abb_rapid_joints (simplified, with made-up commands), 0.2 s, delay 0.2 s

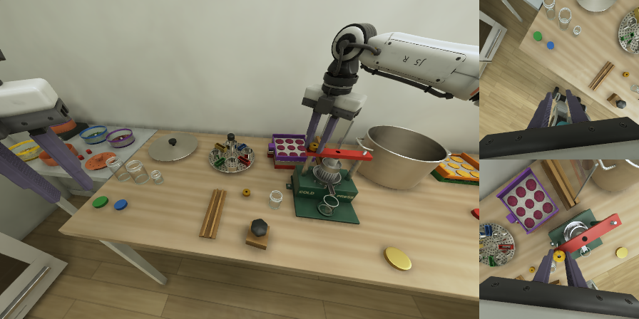R joints 107 34 -96 73 -78 97 -94, 552 -230 206, 0 0 -100, -74 -67 0, 29. L joints 125 68 -92 119 -63 110 -90, 333 301 277, 0 0 -100, 57 -82 0, 36. Torso joints 405. Base. Head 0 41. Camera 154 0 501, 75 0 -66, 0 -100 0
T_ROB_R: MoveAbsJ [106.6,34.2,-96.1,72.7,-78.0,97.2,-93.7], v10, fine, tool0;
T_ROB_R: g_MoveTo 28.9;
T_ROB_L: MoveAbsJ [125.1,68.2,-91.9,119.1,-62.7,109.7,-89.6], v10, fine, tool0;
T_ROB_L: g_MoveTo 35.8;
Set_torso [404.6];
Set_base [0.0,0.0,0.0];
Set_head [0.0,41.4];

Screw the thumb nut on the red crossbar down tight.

T_ROB_R: MoveAbsJ [108.4,34.2,-99.3,72.8,-75.9,95.8,-46.3], v80, fine, tool0;
T_ROB_R: g_MoveTo 19.5;
T_ROB_L: MoveAbsJ [125.2,68.2,-91.8,119.2,-62.7,109.7,-89.5], v10, fine, tool0;
